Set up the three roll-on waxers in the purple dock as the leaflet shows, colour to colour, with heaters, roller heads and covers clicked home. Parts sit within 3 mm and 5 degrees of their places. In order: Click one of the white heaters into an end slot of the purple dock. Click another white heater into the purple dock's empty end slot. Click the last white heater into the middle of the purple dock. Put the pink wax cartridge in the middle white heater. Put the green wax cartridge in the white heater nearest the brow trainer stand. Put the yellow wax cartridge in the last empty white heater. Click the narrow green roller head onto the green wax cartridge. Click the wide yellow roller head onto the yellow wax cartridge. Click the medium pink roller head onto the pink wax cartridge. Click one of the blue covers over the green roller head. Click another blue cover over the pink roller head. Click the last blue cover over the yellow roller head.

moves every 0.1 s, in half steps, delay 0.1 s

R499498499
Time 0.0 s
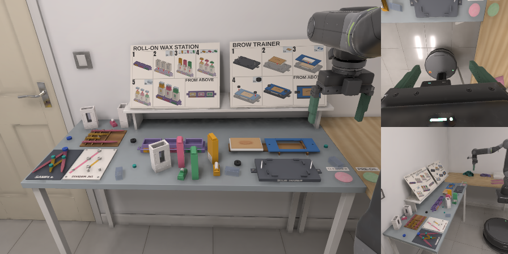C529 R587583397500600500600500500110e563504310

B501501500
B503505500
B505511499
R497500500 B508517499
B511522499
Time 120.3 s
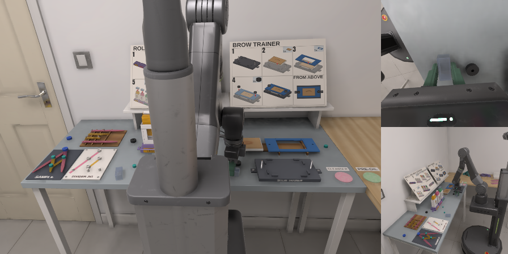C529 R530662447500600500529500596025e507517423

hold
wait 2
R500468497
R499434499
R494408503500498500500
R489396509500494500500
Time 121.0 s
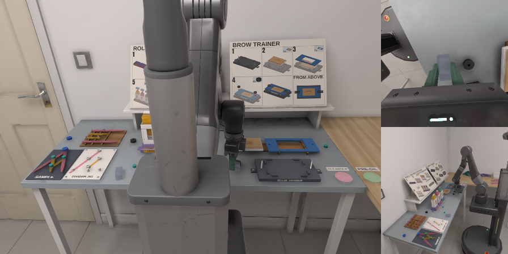C529 R530653447500600500528500596025e506513416

R475396520500492500500
R459404530500494500500
R445416544499494501500
R434426553499492501500
R426440561499492501500
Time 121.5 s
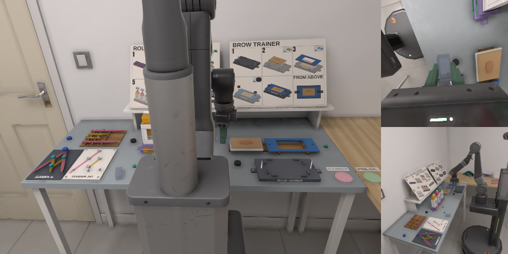C529 R520628455500600500523500597025e498504394

R420452564500494500500
R417460567501494501500
R417464567501492501500
R416466569500492503500
R416466569500494503500
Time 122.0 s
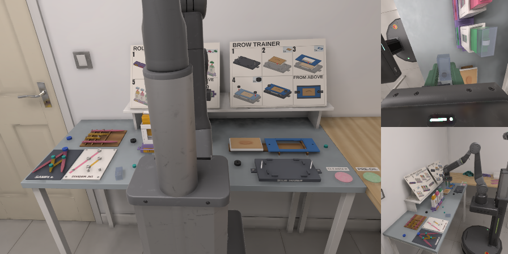C529 R498615472501600500516500599025e492505395

R416466569500494500500
R417468567500494500500
R419474566501494501500
R426484561501494501500
R445502544501494501500
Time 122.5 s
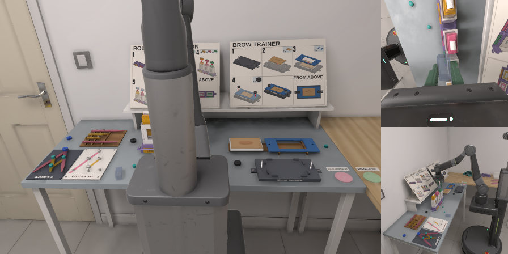C529 R476608491500600500510500599025e484509406

R466518526
R487516510501498501500
R496504501
hold
hold
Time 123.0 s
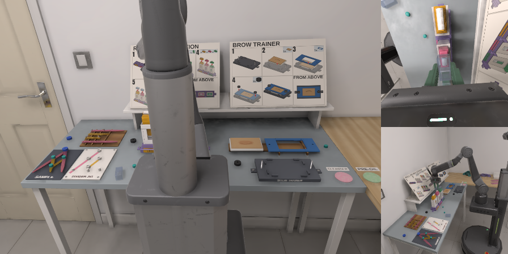C529 R470610496500600500508500600025e480512413

hold
hold
R503498497
R504498496
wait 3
R500516500
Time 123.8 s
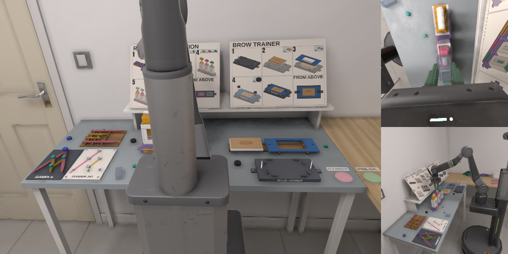C529 R470610496500600500508500600025e480512413

R500532500500502500500
R500536500
R500530497
R501524496
R500518497
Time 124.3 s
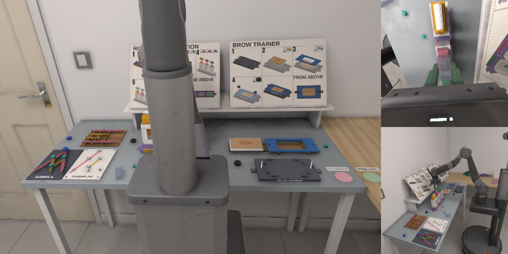C529 R470618496500600500509500600025e479513416

R501516499
R501516499
R501520499
R501526499
hold
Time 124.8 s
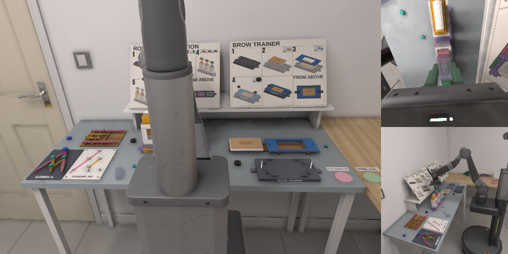C529 R470620496500600500508500600025e479514417

hold
R500512497
R500502497
R501500499
hold
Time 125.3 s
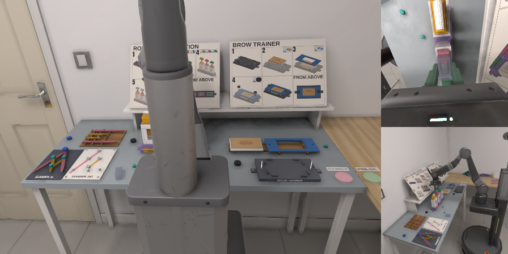C529 R470620496500600500509500600025e479514417

hold
R500500497500500500513
hold
hold
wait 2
R501498499
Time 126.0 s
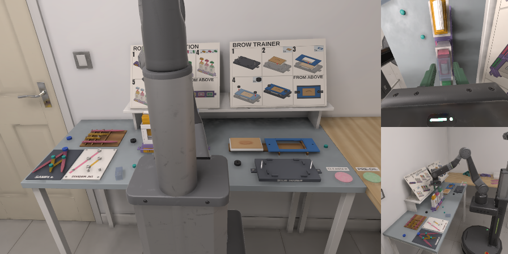C529 R470620496500600500509500600038e479514417

R501484499
R501458499500502500500
R494444492500508500500
R484448482500518500500
R467468468500526500500
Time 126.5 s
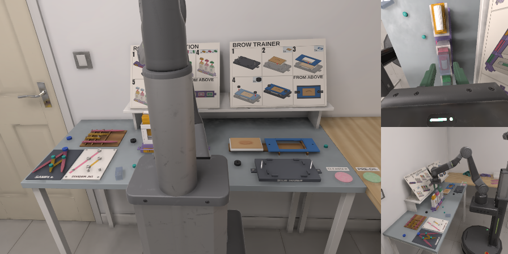C529 R469612495500600500513500599038e480511412

R452492455500532500500
R442510445500536500500
R439522443500538500500
R440530444500538500500
R442534445500538500500
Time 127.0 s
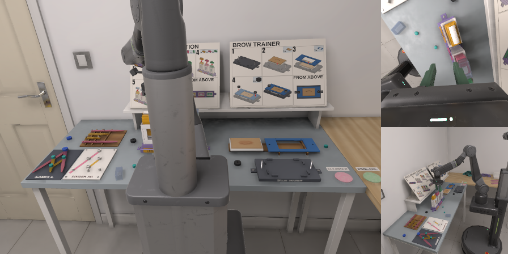C529 R456612485500600500540500592038e477509405

R443536447499538501500
R443536447500538503500
R444538448501538501500
R444538448500538500500
R444540448499538501500
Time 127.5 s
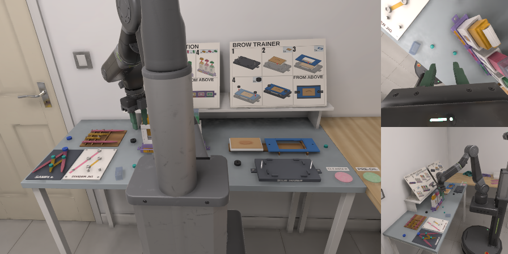C529 R439623469500600500572499570038e470509401

R444542448499536501500
R447544451500536500500
R449548452500538500500
R453556457500538503500
R459562462500538503500
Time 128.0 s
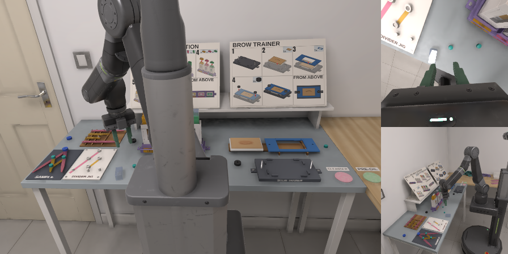C529 R426634457501600500590499544038e462512401

R471560472500534500500
R484554482500528500500
R494536492500518503500
R500516497
R501502499
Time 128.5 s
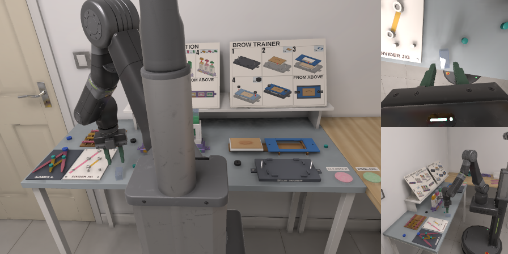C529 R418648451500600500598500518038e451517404

R501498499500500500500
hold
hold
R504542499500498500500
R506580497
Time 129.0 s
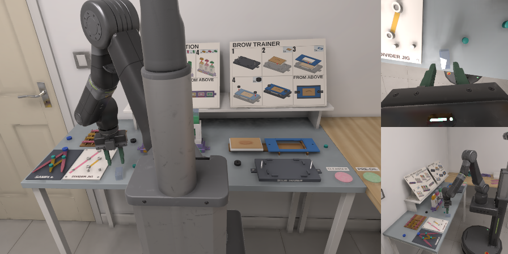C529 R418649451500600500598500517038e449518406

R503572497
R501534499
R504510499
hold
hold
